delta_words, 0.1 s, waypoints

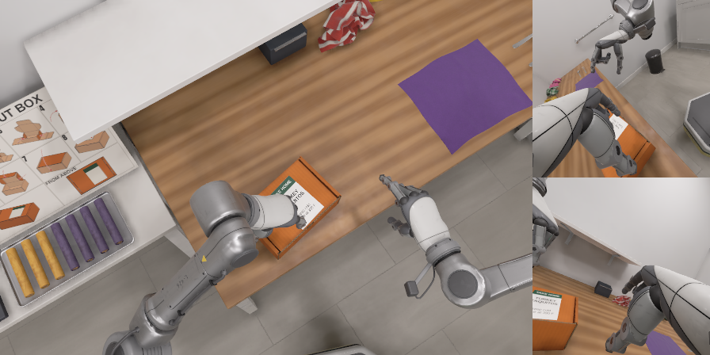R 229 951 269, -34 77 53, -19 -62 76, 58, tips 10 0 134, 16 101 136, 7 47 80, -11 43 71. L -6 956 203, -3 99 -11, -93 -7 -36, 58, tips 10 0 134, 16 -102 135, 7 -47 81, -11 -44 71. Base. Camera 1136, -3 95 32, 100 3 0

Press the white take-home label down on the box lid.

R right 0 tipaway 0 close 1t500500500i500500500m500500500r500500500 L right 31 down 26 away 20 tipaway 3 ccw 10 tipleft 6 close 1t500500500i501500500m500500499r500500500 B499500500
